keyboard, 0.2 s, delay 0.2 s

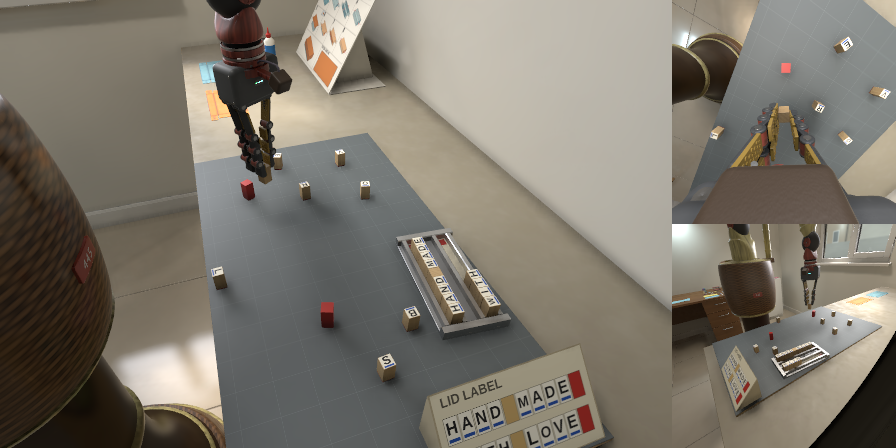R -141 387 631, 0 100 2, 65 -2 76, 17. Camera 522, -1 65 76, 100 2 0

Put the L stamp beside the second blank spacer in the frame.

> d49 s26 e6 l1 x4
